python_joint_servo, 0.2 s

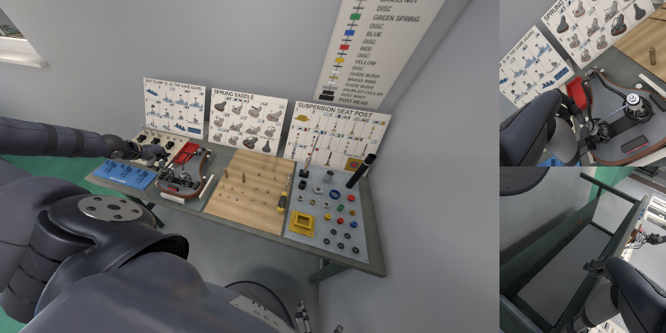R joints -50 12 -5 99 125 -31 135, 229 -164 702, 95 -2 -30, -5 98 -22, 96, tips 15 -12 123, 21 106 124, 4 106 125, -13 107 122, -28 104 102. L joints 36 114 -82 108 71 -8 34, 322 597 922, 0 0 -100, -97 -26 0, 1, tips 19 -34 108, 19 -54 109, 6 -45 62, -10 -43 56, -22 -42 51. Torso joints 740. Head 32 49. Camera 117 41 1449, 56 35 -75, 52 -85 0
right.servo_j([-0.871, 0.207, -0.088, 1.735, 2.186, -0.545, 2.349])
right.gripper.move(0.096)
right.move_thumb(0.015, -0.012, 0.123)
right.move_index(0.021, 0.106, 0.124)
right.move_middle(0.004, 0.106, 0.125)
right.move_ring(-0.013, 0.107, 0.122)
right.move_little(-0.028, 0.104, 0.102)
left.servo_j([0.629, 1.994, -1.425, 1.891, 1.232, -0.148, 0.591])
left.gripper.move(0.001)
left.move_thumb(0.019, -0.034, 0.108)
left.move_index(0.019, -0.054, 0.109)
left.move_middle(0.006, -0.045, 0.062)
left.move_ring(-0.010, -0.043, 0.056)
left.move_little(-0.022, -0.042, 0.051)
torso.move(0.740)
head.move(0.551, 0.849)

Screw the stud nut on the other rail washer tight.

left.servo_j([0.630, 1.994, -1.426, 1.891, 1.231, -0.148, 0.592])
left.gripper.move(0.006)
left.move_thumb(0.019, -0.030, 0.108)
left.move_index(0.018, -0.059, 0.109)
left.move_middle(0.006, -0.045, 0.063)
left.move_little(-0.021, -0.041, 0.051)
